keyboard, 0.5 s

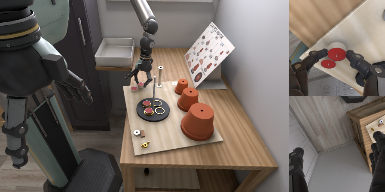R -156 233 208, 0 100 0, 30 0 95, 126, tips 0 -75 145, 23 74 147, 0 74 147, -23 74 147. L -10 601 832, -12 98 -17, 82 0 -57, 32, tips 0 26 145, 23 -95 135, 0 -24 146, -23 -95 136. Base. Camera 642, 1 64 77, 100 -1 0

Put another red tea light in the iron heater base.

L> d38 r49 s71 e8 x15 index 0 11 6 ring 0 7 4
